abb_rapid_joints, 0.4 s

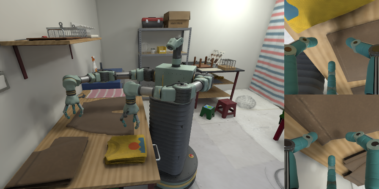R joints 88 62 -80 60 -131 111 89, 540 -563 867, 9 1 -100, 60 80 6, 64, tips 0 -40 147, 35 20 147, -35 20 147. L joints 94 -9 -92 78 -120 107 3, 448 -146 861, 0 0 -100, 65 -76 0, 65, tips 0 41 147, 35 -20 147, -35 -20 147. Torso joints 253. Base. Camera 1068 259 1379, -81 -43 -39, -46 89 -1
T_ROB_R: MoveAbsJ [88.0,61.7,-79.9,60.3,-130.5,111.3,89.0], vmax, fine, tool0;
T_ROB_R: g_MoveTo 64.2;
T_ROB_R: Set_thumb [0.0,-40.5,146.8];
T_ROB_R: Set_index [34.6,20.0,146.7];
T_ROB_R: Set_middle [-34.6,19.9,146.7];
T_ROB_L: MoveAbsJ [94.3,-8.5,-91.7,78.3,-119.9,107.2,2.8], vmax, fine, tool0;
T_ROB_L: g_MoveTo 65.1;
T_ROB_L: Set_thumb [0.0,40.7,146.7];
T_ROB_L: Set_index [35.1,-20.2,146.6];
T_ROB_L: Set_middle [-35.1,-20.0,146.6];
Set_torso [253.1];
Set_base [0.0,0.0,0.0];

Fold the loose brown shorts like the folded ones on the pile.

T_ROB_R: MoveAbsJ [87.8,56.1,-82.0,47.2,-131.2,111.6,84.8], vmax, fine, tool0;
T_ROB_R: g_MoveTo 33.8;
T_ROB_R: Set_thumb [0.0,-28.8,144.5];
T_ROB_R: Set_index [22.9,13.5,143.8];
T_ROB_R: Set_middle [-22.9,13.5,143.8];
T_ROB_L: MoveAbsJ [92.7,-10.3,-92.3,76.7,-120.9,106.4,5.3], vmax, fine, tool0;
T_ROB_L: g_MoveTo 49.5;
T_ROB_L: Set_thumb [0.0,32.4,145.9];
T_ROB_L: Set_index [26.3,-14.8,145.6];
T_ROB_L: Set_middle [-26.7,-15.7,145.5];
Set_base [0.0,0.1,0.0];
